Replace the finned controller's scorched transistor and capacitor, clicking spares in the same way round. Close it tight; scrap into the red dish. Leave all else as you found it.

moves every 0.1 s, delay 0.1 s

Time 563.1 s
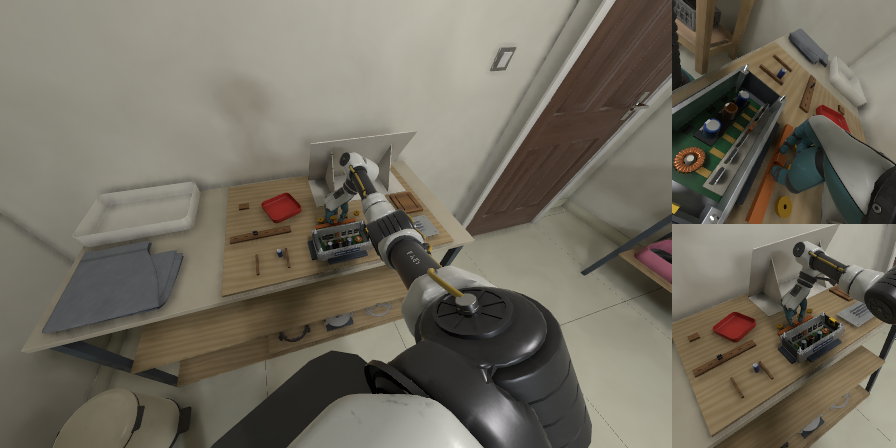C547 R501653398500600500404500472012t515528624i515565625m506544566r490541559l478540553e531595330 E461545

R500492498i500501501m500500507r500500505l501499505
R500485498t500509498i501493499m500500503r500500502l501499503
R500482498t502521494i503480494m500500499r500500499l501500500
R500484498t500499501i500499500m500500501r500500501l500500501
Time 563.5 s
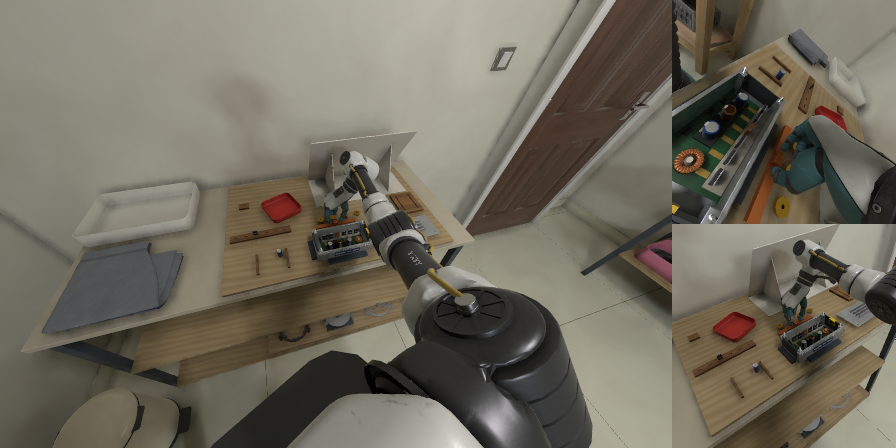C547 R501651397500600500404500472012t515529624i515568625m507543573r490540565l479539559e532595329 E461545

R500490498t500502500i500496500m500500501r501500500l500500501
Rt499488503i498509503m500500502r500500502l500500502
Ri499505501
hold
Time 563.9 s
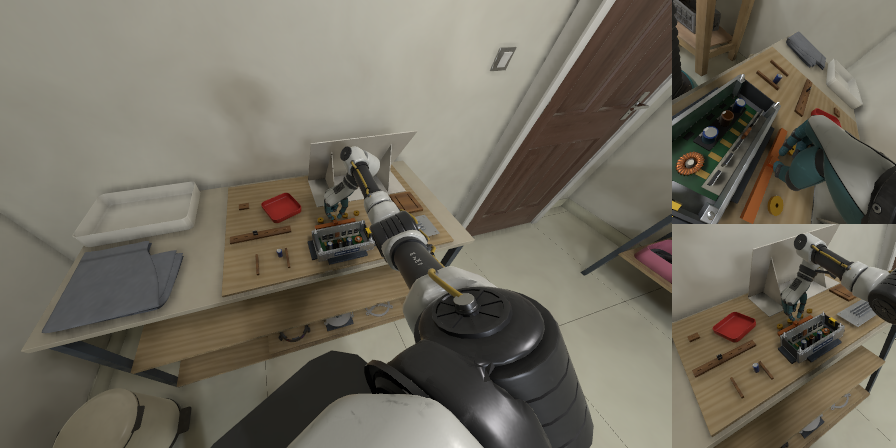C547 R501648398501600500404500472003t515534623i516561624m507543573r491540565l479539559e533595329 E461545

hold
hold
hold
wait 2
R500485496500504501500t500505500i500496500
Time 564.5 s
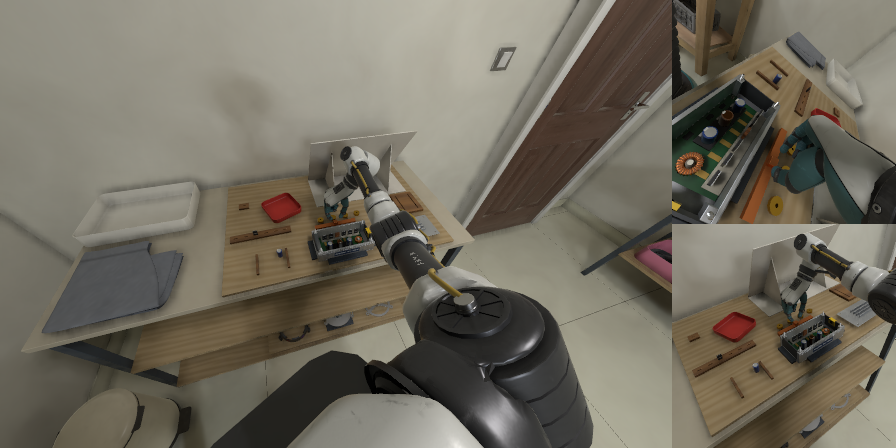C547 R501648398500600500404500472012t515528624i515566625m507543574r490540566l479539560e533595329 E461545

R500474495500509501500
R503476491501519502500t500505500i500496500
R503488487500528503500t500503499i500497499
R503496484500533504500t500500501i500499500
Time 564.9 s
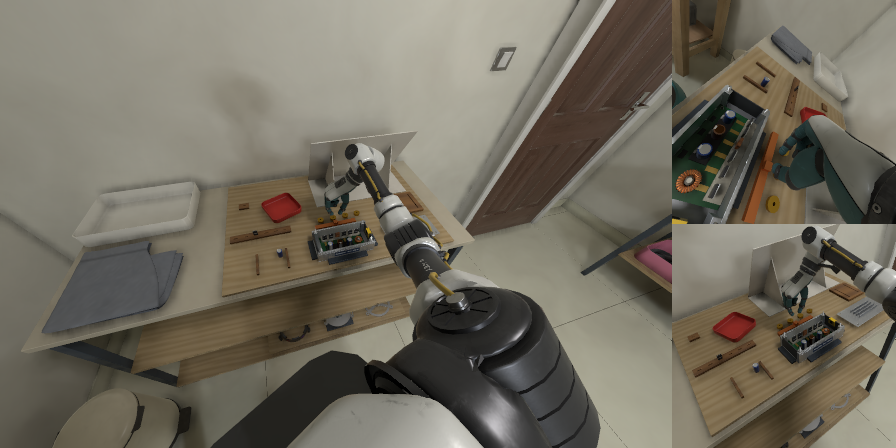C547 R501640395498600501400498495004t515533624i515561625m507543574r490540566l479539560e547601323 E461545

R502498484500536504500t501508498i501492498r500500499l500500499
R501499484501538504500t503522492i504479492m500500497r500500497l500500497
R501499483501539505500t500502499i500501500m499500501r500499500l501500500
R501498482502539505500t500503499i500499500m500500498r500500498l501500499
